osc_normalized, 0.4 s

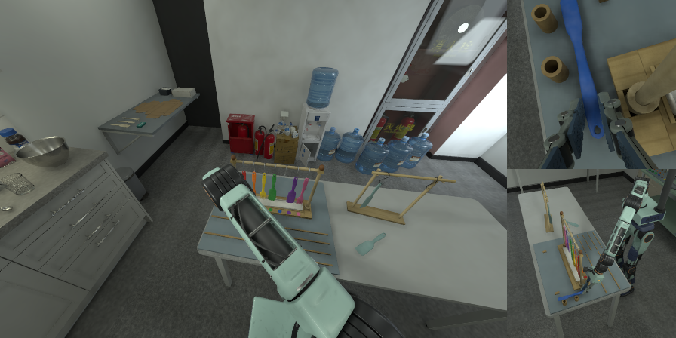R 613 412 792, 50 0 -87, -2 -100 -1, 19. Base. Camera 3 150 1599, 73 13 -67, 17 -98 0

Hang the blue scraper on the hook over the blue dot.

[-0.191, 0.007, 0.392, 0.000, 0.000, 0.000, 0.84, 0.000, 0.000, 0.000]
